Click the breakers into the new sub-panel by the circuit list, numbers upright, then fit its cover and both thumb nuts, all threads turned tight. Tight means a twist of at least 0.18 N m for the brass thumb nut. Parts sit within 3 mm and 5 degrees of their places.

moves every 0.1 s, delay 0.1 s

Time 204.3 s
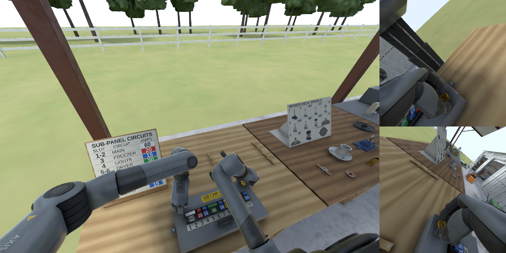C538 R567658342500600500598500520017t517529623i525561625m506562624r486542556e563628250 L489658315501600500515500599017t518472624i525438624m506439624r486457556e433581287

L500500498500511501500
hold
hold
R500499499500499500500t502515496i499492498m500493498 L500499500500499501500t500485496i500507498m500506498
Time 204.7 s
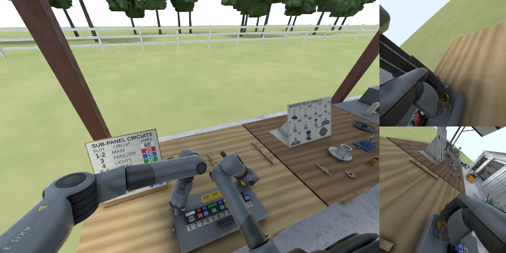C538 R567658342500600500598500520017t517529623i525561625m506562624r486542556e563628250 L489658315501600500532500595017t517472624i525438624m506439624r486457556e434580288

R499498498500497500500t501505499i500497499m500498499e506500499 L500498501500497501500t500495499i500503499m500502499
R499498498500494500500t500499500i500501500m500501500e510499497 L500498501500494500500t500501500i500499500m500499500
R499499499500488500500e518496493 L500498501500487500500t500502500i500499500
R499499499500474500500t499498500i500501500m500502500 L500499500500470500500t500502500i500499500m500499500e484502495
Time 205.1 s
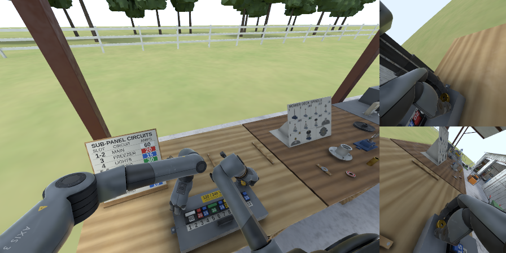C538 R567658341500600500597500526020t518527624i525564625m506564625r486542556e567627249 L489658315500600500525500597020t517473624i525436625m506437625r486457556e433580288

R499499499500460500500t499497500i500501500 L499500499500454500500t501503500i500499500m500499499
R499499499500454500500t499494500i501506500m500506500r500499502e548481472 L499500499500447500500t500505500i500495500m500494499r500501502
R499499499500452500500i501508499r500499505 L499500499500445500500t500503500i501494500m500493500r500501505
R500499500500451501500t500498500i501506499r500500506 L500500499500444499500i500496500m500495500r500501505e454507475
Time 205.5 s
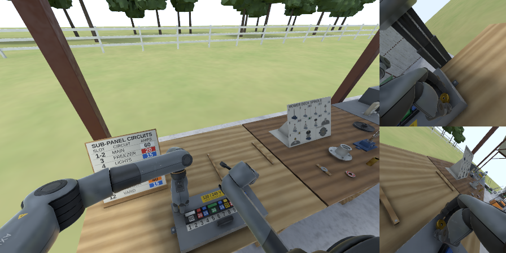C538 R567658341501600500573500569025t517524624i525566625m506566625r486542556e581623241 L489658315500600500470500595025t517476624i525434625m506434624r486457556e423583284

R500499500501450501500i500502499r500499505 L500500499500445499500r500501505
R500498500501449501500t500501500r500499505e553455495 L500500499500449499500r500501505
R500498499501449501500i500499500r500499504 L500500498500453499500r500501505
R501498500501452501500r500500503 L501501498500458499500
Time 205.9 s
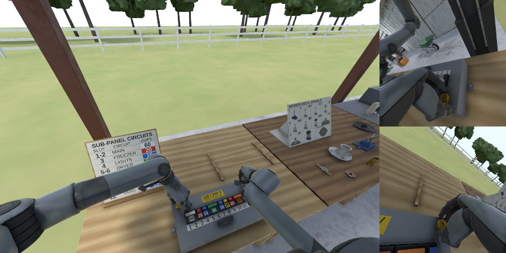C537 R567658341501600499497501600032t517522624i526571624m506570625r487541564e608601236 L489658316499600500407499537032t517478624i526430625m506430624r487459564e402586270

R501499501500456501500r500500502 L501501499500461499500
R501499502500462501500 L501500499500462499500
R500499501500466501500 L501500499500462499500
R500499500500468500500 L501500499500460499500
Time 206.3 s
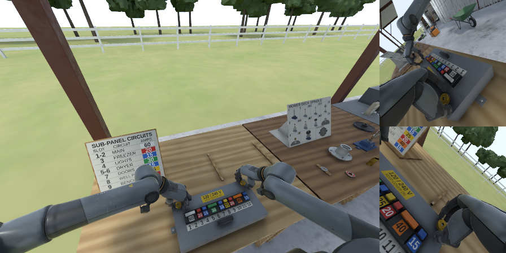C538 R567658341501600500445500583032t517522624i526571624m506571625r487540566e620582246 L489658315499600500401499486032t517478624i526430625m506430624r487459566e396588262

R501498501500469500500e504461539 L500500499501457500500
R501498502500470500500 L501500499501455500500e518548459
R500498502500470501500 L501500499501453500500
R500498501500468501500 L501500500501450500500
